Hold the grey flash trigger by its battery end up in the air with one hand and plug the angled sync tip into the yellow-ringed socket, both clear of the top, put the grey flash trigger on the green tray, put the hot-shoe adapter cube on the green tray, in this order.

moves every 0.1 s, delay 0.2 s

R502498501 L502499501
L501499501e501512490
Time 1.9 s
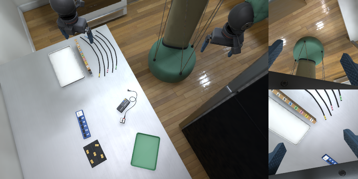C569 R432678383500600500598500480110e417576501 L588674363500600500402500520110e684539393

Le510521485
R501498502 Le516529481
Le519533479
R507499497 L507503497500500500500e488501498
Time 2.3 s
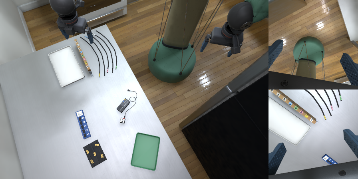C569 R431677384501600500598499479110e417575501 L586672364500600499402500521110e688543390

Le487497499
hold
R499497503 L501499502
hold
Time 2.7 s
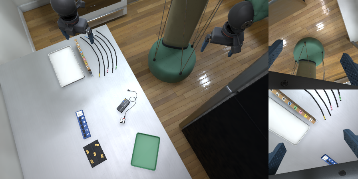C569 R433678382500600500598500480110e417574499 L588673363500600499402501521110e688542391

L501499501e488499498
R501499501 Le484495501
Le482491502
Le483493501
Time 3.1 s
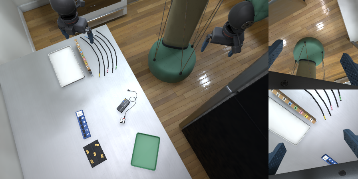C569 R433678382500600500598500480110e417575500 L589673362500600499402500521110e686541392

hold
hold
hold
hold
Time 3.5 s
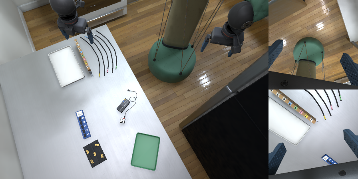C569 R432678383500600500598500480110e417576501 L588673363500600499402501521110e682537394

L502500500e491503496
Le483495501
Le475488506
Le474487507
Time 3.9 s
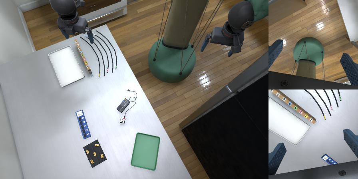C569 R433677382500600500598500480110e417575501 L588673363500600499402500521110e681536395

hold
R501498502
L503499500
L504499499
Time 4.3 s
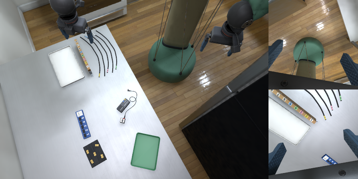C569 R432678383500600500598500480110e417576501 L587673363500600499402501521110e675531398

hold
hold
Le498509491
Le509517485
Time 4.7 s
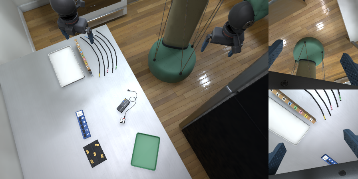C569 R433678382500600500598500480110e417575501 L588673363500600499402500521110e676531398

L501499502e518525479
Le521530477
Le521532477
Le519532478
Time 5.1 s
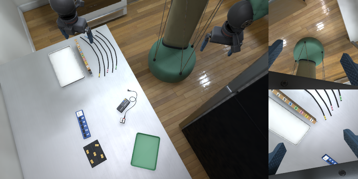C569 R432678383500600500598500480110e417575501 L588673363500600499402501521110e683538393

Le518533479
L501499500
hold
hold
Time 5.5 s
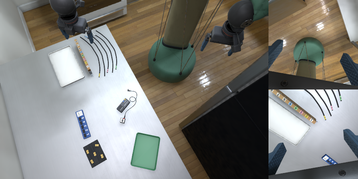C569 R433678383500600500598500480110e417575500 L588672363500600499402501521110e687541391

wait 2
R501497501 L501498501
R501492501e501495491 L501493501e494499494
R502484501e501486491 L501485501e494490494
R502476502e501478491 L502477501e494483495
